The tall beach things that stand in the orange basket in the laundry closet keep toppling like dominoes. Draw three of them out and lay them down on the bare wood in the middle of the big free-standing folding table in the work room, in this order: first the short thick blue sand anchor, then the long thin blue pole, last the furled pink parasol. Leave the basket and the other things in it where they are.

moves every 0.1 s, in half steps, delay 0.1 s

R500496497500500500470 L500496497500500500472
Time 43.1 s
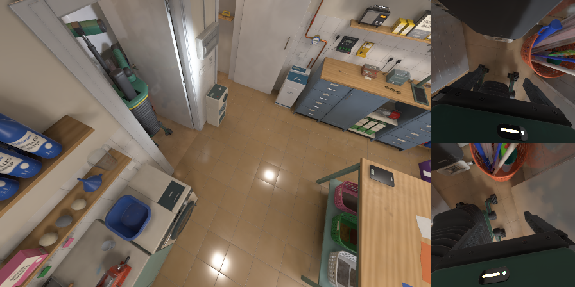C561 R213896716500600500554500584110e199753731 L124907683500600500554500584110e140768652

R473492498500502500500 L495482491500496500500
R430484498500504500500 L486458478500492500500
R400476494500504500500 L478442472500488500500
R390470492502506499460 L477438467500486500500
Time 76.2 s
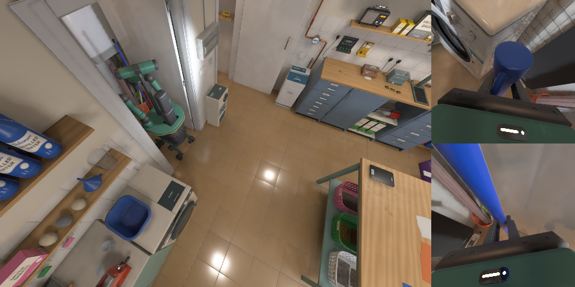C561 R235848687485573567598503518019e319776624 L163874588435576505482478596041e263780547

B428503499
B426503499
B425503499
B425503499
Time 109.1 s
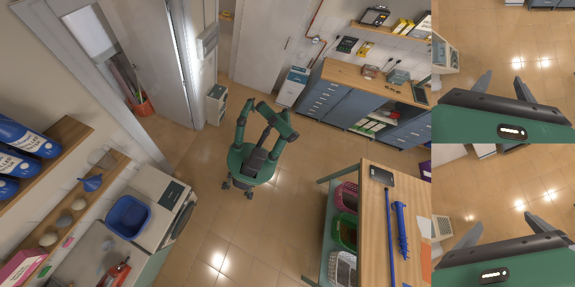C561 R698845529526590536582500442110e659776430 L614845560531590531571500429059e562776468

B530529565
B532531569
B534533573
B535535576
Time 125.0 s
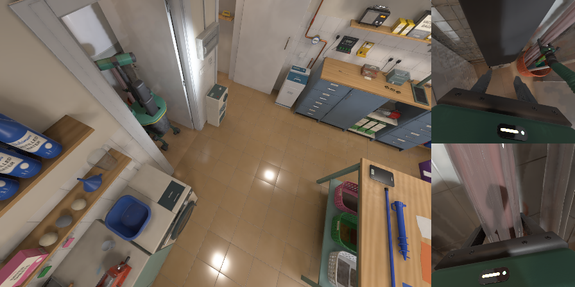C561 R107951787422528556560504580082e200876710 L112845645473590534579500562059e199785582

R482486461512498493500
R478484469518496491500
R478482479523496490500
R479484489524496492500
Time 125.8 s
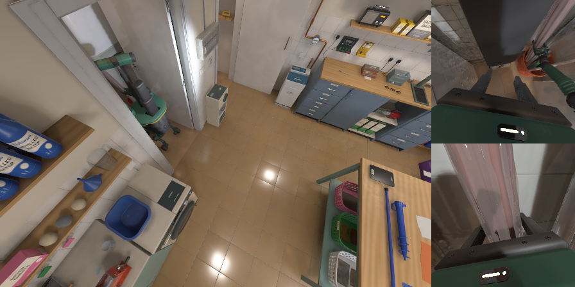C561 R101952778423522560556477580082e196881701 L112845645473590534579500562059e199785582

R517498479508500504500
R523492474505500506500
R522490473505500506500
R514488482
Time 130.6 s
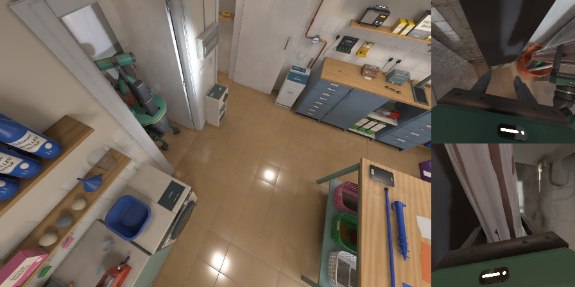C561 R134858718433482572574482564082e214800669 L112845645473590534579500562059e199785582

Re500500533
Re499502531
Re496506531
Re496504531
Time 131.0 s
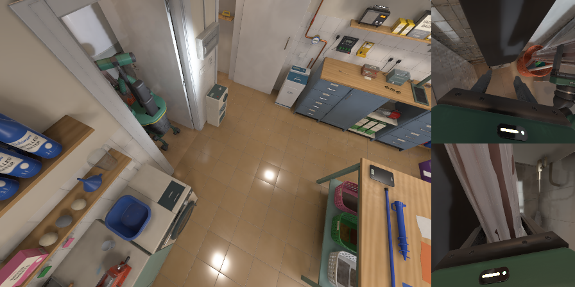C561 R134858719433482572574481564082e214800669 L112845645473590534579500562059e199785582

Re500502530
Re499502531
R503490498e496506531
Re497506532 B499500500
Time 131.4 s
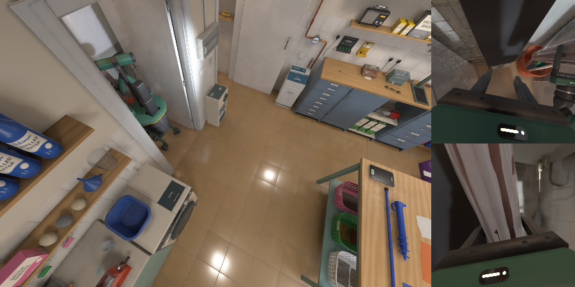C561 R134858718433482572574481564082e214800669 L112845645473590534579500562059e199785582

B496500500
B492500500
B488501500
B484501500
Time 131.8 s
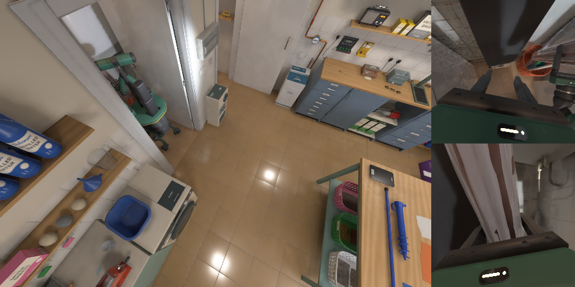C561 R135859718433483572574481564082e216800672 L113846644473590534579500562059e200785582

B480501500
B477501500
B474501500
R504490499501500504500 B470501500
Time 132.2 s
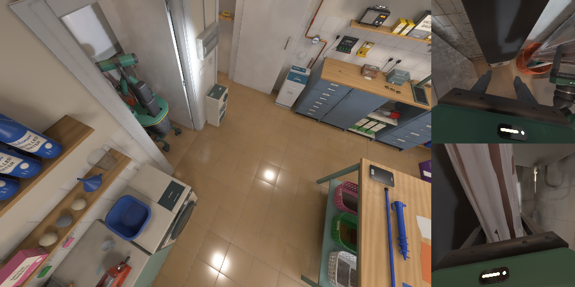C561 R142859714433483572574481564082e223800668 L121845640473590534579500562059e208785577

R503494500 B467501500
B463501500
B460501500
B457502500
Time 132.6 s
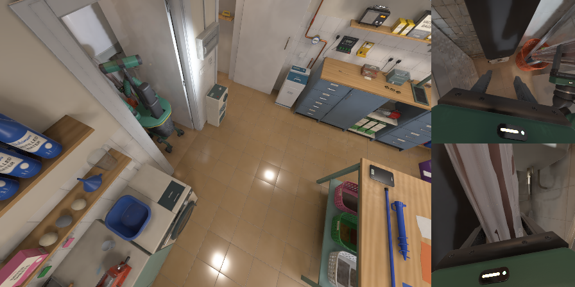C561 R154859707434482573575482564082e235800661 L133845633473590534579500562059e220785571

B454502501
B451502501
B449502500
B446502500
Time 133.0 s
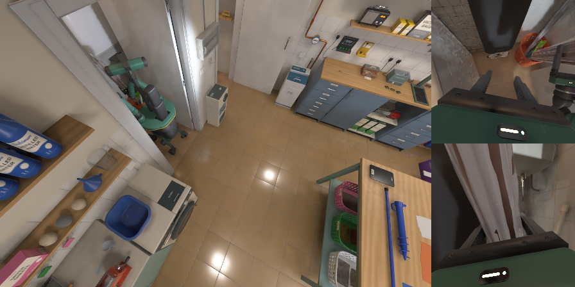C561 R172859697434482573575482564082e253801651 L151845623473590534579500562059e238785561

B443502500
B440502500
B438503500
B437503500
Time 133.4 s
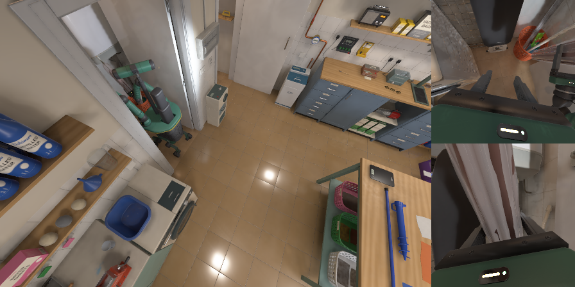C561 R193859685434482573575482564082e274801639 L172845611473590534579500562059e259785549

B435502500
B433502501
B431503501
R506488498500500500500 B429503500
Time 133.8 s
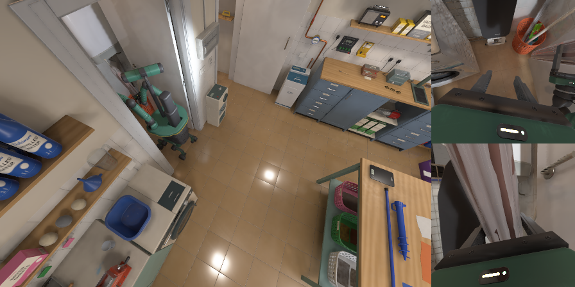C561 R218859671433482572575482564082e299801625 L197846597473590534579500562059e284785535

B428503500
B427503500
B426503500
B425503500
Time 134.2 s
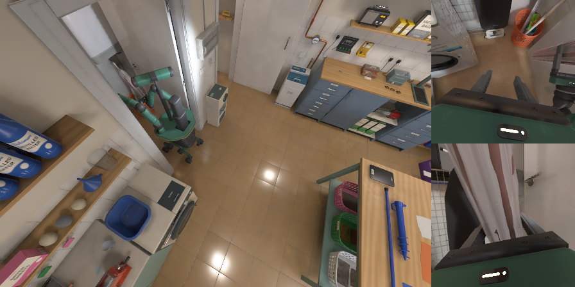C561 R246859655433482572575481564082e327800610 L225845581473590534579500562059e312785519

B425503500
B425503501
B424502501
B424503500
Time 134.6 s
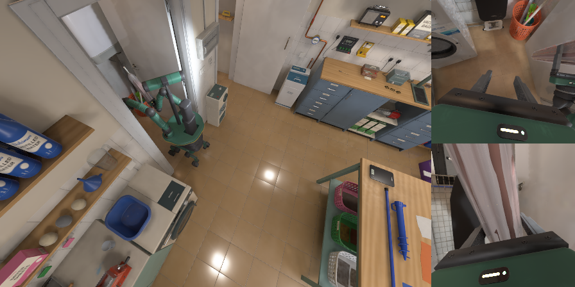C561 R275858639433482572574482564082e355800594 L254845565473590534578500562059e341785503

B424503500
B425503500
R502494499500500500500 B425503500
B426503500
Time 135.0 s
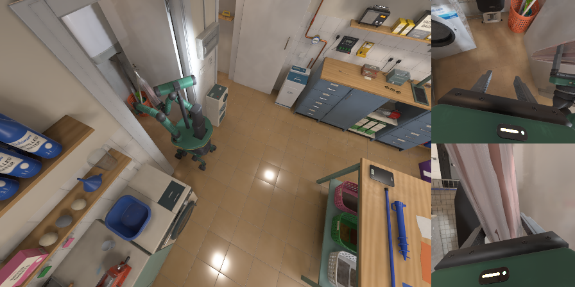C561 R307858621433482572574482564082e392800574 L286845547473590534578500562059e377785483

B427503501
B428502501
B429502500
B430503500
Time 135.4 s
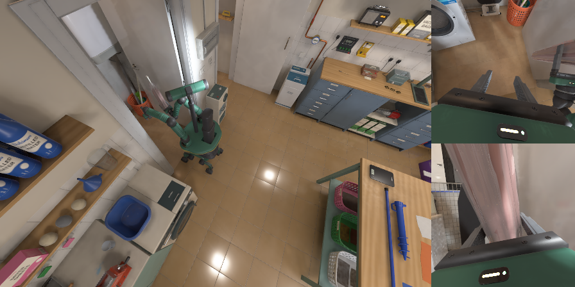C561 R335859605433482572574482565082e420800558 L314845531473590534578500562059e405785468

B432503500
B434503500
B436503500
B438502500
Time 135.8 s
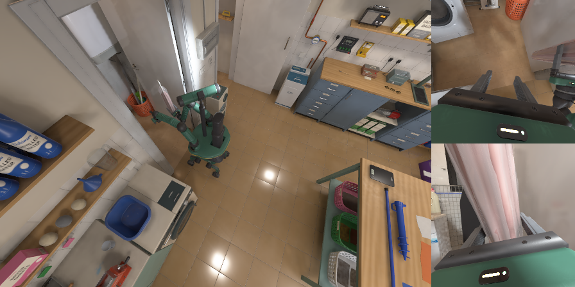C561 R358858592433481572574482565082e439801548 L337845519473590534578500562059e424785457

B440502500
B442502501
B445502501
B447502500
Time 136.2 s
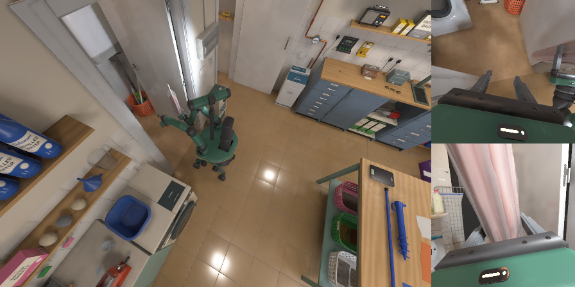C561 R382858579433481572574482565082e462801535 L361845506473590534578500562059e448785444

B450502500
B453502500
B456502500
B459502500
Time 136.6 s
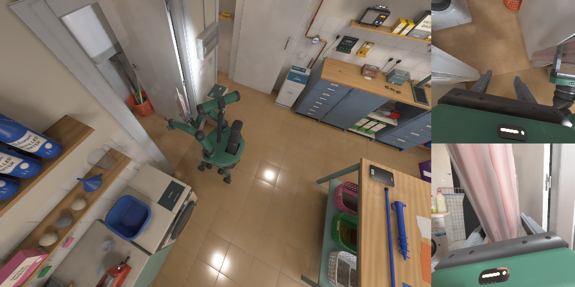C561 R403858567433481572574482565082e485801522 L382845494473590534578500562059e471785431

B462501500
B466501500
B469501500
B472501500
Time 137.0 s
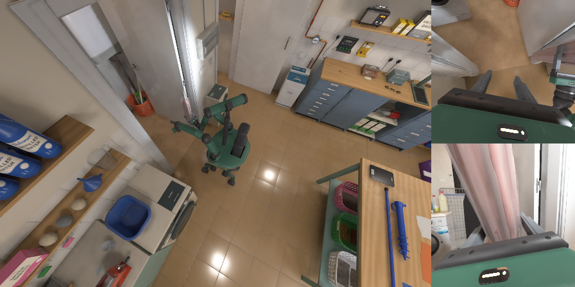C561 R416858560433481572574482565082e496801516 L395845487473590534578500562059e482785425

B476501500
B480501500
B483501500
B486501500
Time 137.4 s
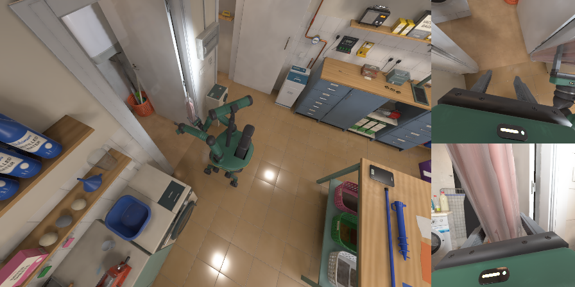C561 R425858555433481572574482565082e506801511 L404845481473590534578500562059e491785420

B490500500
B494500500
hold
B499500496
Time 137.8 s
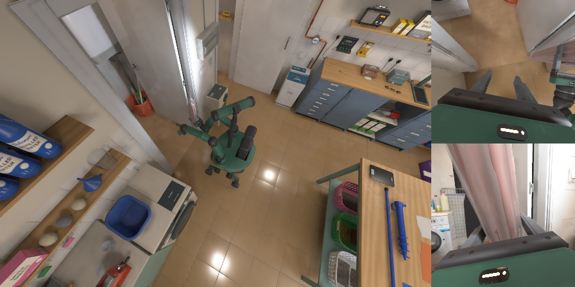C561 R429858553433482572574482565082e510800508 L408845479473590534578500562059e495785417

B497499487
B494498478
B492497469
B490496460
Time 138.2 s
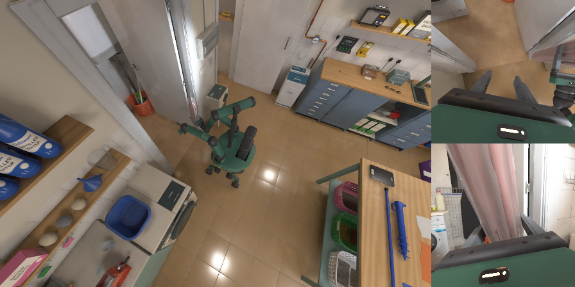C561 R434858557436482574576482562082e514800509 L410845484474590535580499559059e496785419

B487496452
B485496445
B484495438
B483495432
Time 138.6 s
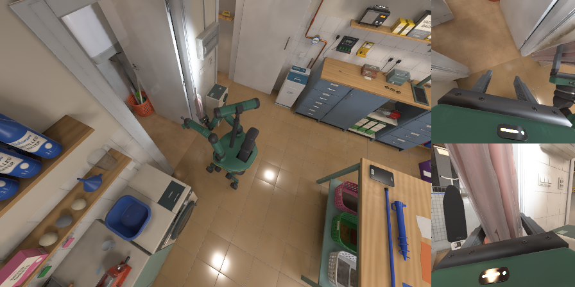C561 R455858572447483583584482550082e527800513 L422845503480590538588500547059e497785426

B481495427
B480495424
B479494421
B479494420
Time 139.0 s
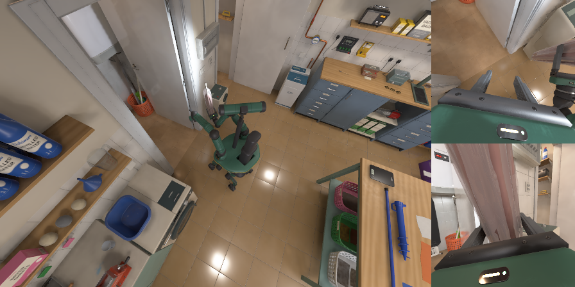C561 R491859588466483592593481531082e549800515 L444845528488590542596500527059e500785437

B478494419
B479494420
B479494421
B480495424
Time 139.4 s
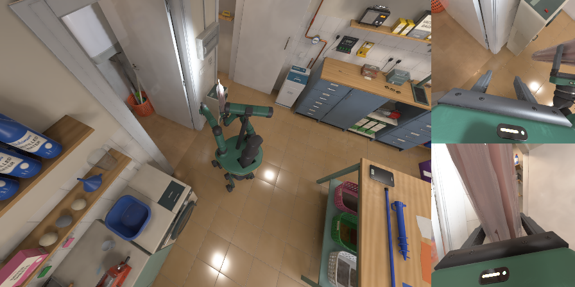C561 R536859596490483598598481507082e574800511 L475845549499590543600500503059e507785448

B481495428
B483495433
B484495439
B486496445
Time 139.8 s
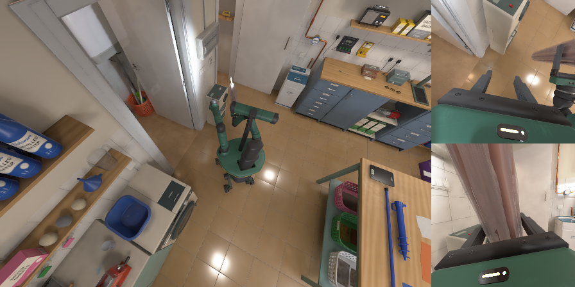C561 R576859594511483598597481485082e594800503 L506845562508590543598500481059e515785456

B488496453
B490497461
B492498469
B494498478
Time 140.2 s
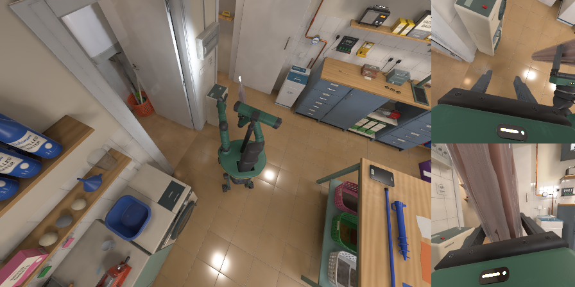C561 R602859588526483595594481471082e607800495 L528845566515590541594500467059e522785460

R499492498503500500500 B496499488
B499499495
B500498493
B499496485
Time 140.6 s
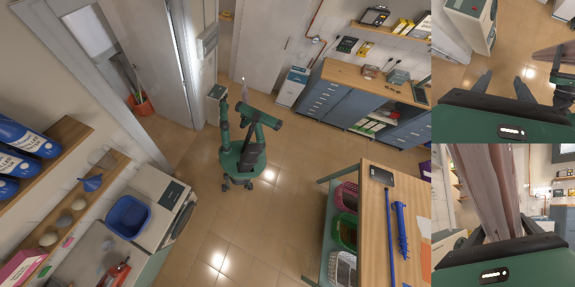C561 R610858585530482594593482467082e611800492 L535845567517590540593500462059e524785461

R503494498 B498493475
B498490465
B498488457
B497487449
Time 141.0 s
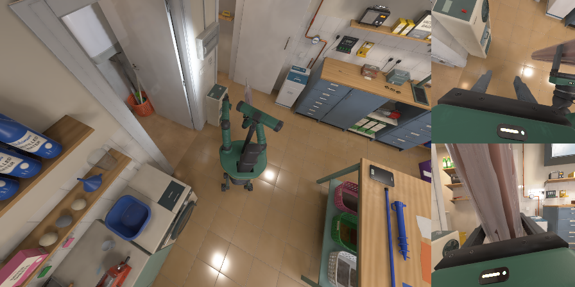C561 R623859582537482591590482460082e617801490 L547845570520590539590499456059e529785464

B496485442
B495483435
B495481430
B495480426
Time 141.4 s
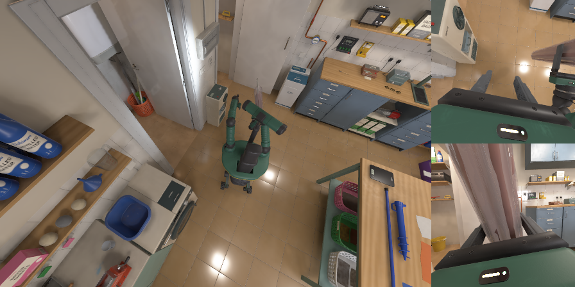C561 R655859572552481584582482445082e634801482 L579845572526590535581500441059e542785472

B494480423
B494479420
B494479419
R499490496497500500500 B494479420
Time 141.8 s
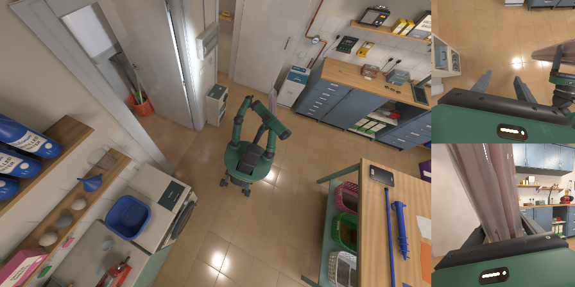C561 R695859548570481569567482428082e653801466 L621845567533590528565500424059e562785477

B494479421
R498490497503500498500 B495480424
B495481427
B495482432
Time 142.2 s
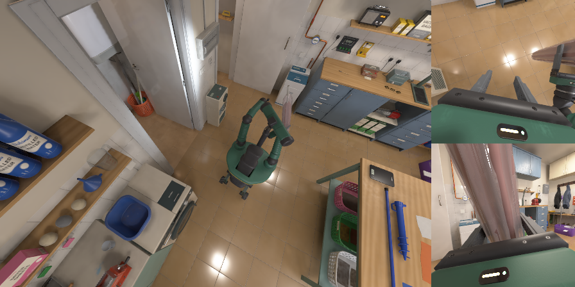C561 R730858515584481551548482414082e669801446 L662845551539590519545500411059e583785479

B496484438
R496490498500500500500 B496485445
B497487452
B497489460
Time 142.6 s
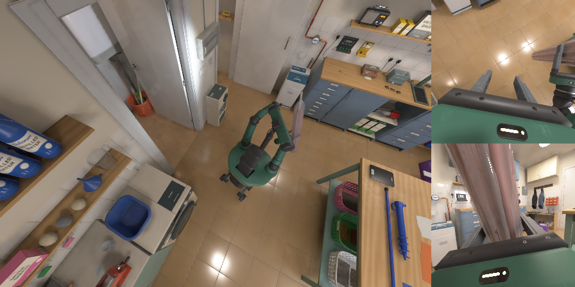C561 R751858484592482534531482407082e678801427 L691845532542590512527500404059e600785476

B498492468
B499494478
R496490501502500499500 B499497488
B500499494
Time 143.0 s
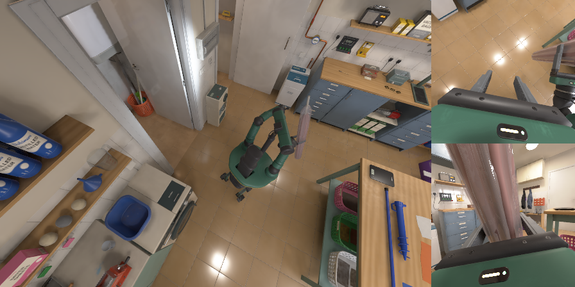C561 R759858466595482524521482404082e681801417 L704845519543590507517500401059e608785473

B502499493
B503497485
R500494497 B505495475
B507493465
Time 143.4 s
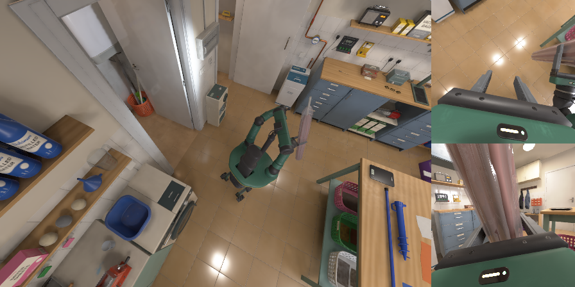C561 R761858462596482521518482403082e682801414 L708845517543590506514500401059e611785473

B509492457
B510490449
B512489442
B513488435
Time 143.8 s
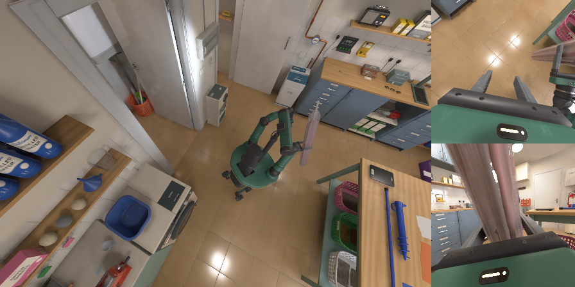C561 R772858441598482509506482402082e687801404 L727845503544590500501500400059e625785472

B513487430
B514485426
B515485422
B516484420
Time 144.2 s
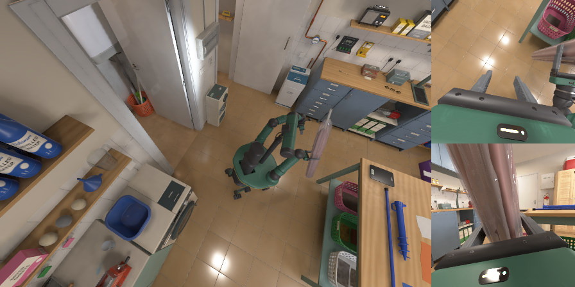C561 R784858406598482488485482403082e693801387 L752845475543590491480500402059e646785466

B516484419
B515484420
B515485421
B515485423
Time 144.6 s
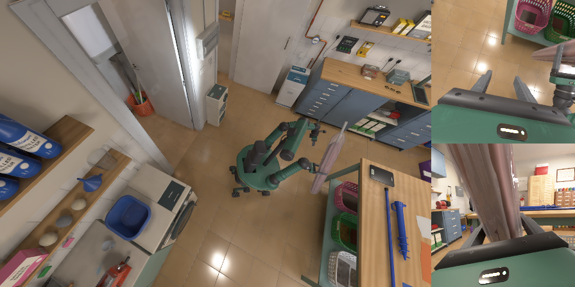C561 R788859361592482465462482409082e696801366 L775846437539590481457500410059e669785454

B514486427
B513487432
B512488437
B511489443
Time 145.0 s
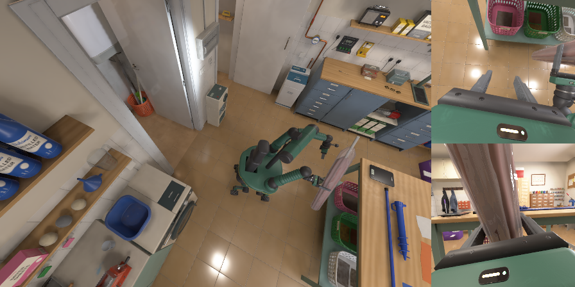C561 R782859321582482445443482420082e693801346 L786845398534590473438500421059e687785438

B510491451
B508492460
B506494468
B505496477
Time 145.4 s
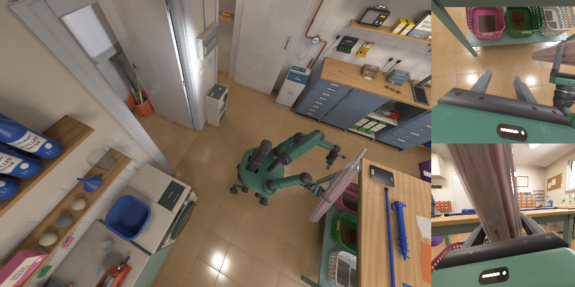C561 R773859295573482434431482430082e689801334 L788845370529590468427500432059e696785425

B503498486
hold
hold
hold
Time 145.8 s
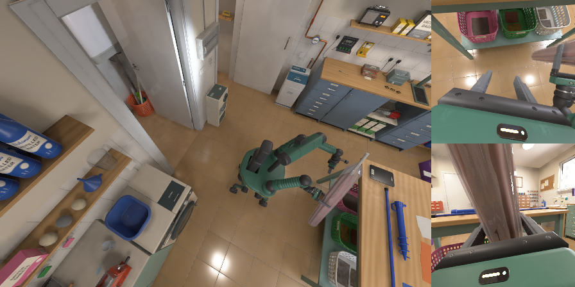C561 R770859287569482430428482433082e687801330 L788845362528590467424500435059e699785421

hold
hold
hold
hold
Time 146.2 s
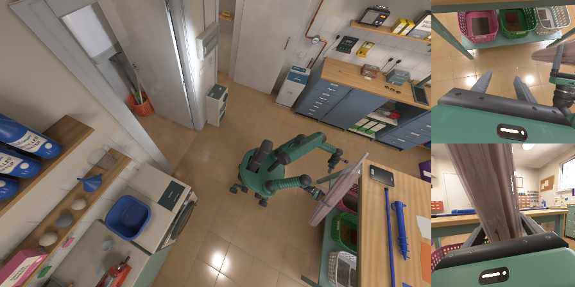C561 R770858288569482430428482433082e687801330 L788845362528590467424500435059e699785421

R494492472514496499500 L511484540499504498500
R492494441530492497500 L526474576495508496500
R490494425538490496500 L532468597495510496500
R488492426536490497500 L532468597495510496500
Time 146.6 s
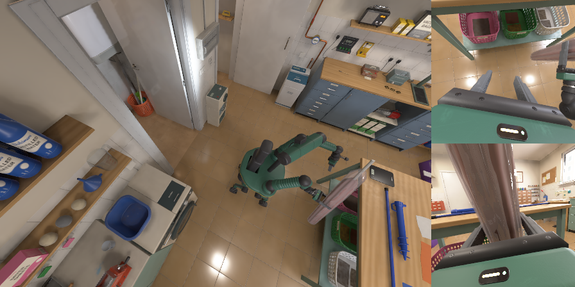C561 R769859280572491431431494428082e680795325 L792842372528589464421499438059e699785424

R489492427533492500500 L535468597496510495500
R489490430533492500500 L533470596495510496500
R489490430532492498500 L533470596495510496500
R486490430533492497500 L533470596495508496500
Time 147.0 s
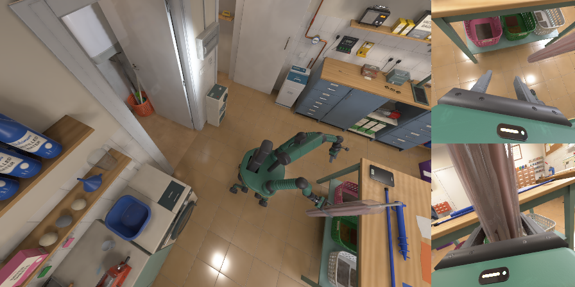C561 R768859267576507436435512425082e671791321 L798837389527587459418500443059e702786429

R487492434533494497500 L533470596496508495500
R486492440533498497500 L530470588496508495500
R483496452534502499500 L518480557498506497500
R483496462533506497500 L506492524
